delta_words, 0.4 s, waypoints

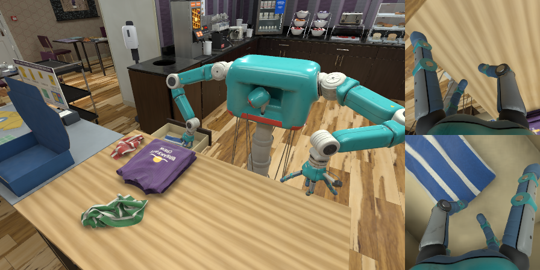R -141 894 1223, -30 94 17, 80 34 -50, 27, tips 0 -20 123, 95 0 110, 0 20 123, -95 0 110. L 389 630 571, 0 100 0, -34 0 -94, 33, tips 0 23 123, 91 0 113, 0 -23 123, -96 0 108. Base. Camera 1590, -1 55 84, 100 2 0

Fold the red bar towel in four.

R right 17 up 9 near 10 tipnear 7 tipright 11 close 1i501500498m500500500r499500498 L right 0 close 1t500500500i504500497m500500500r500500500 B500500500
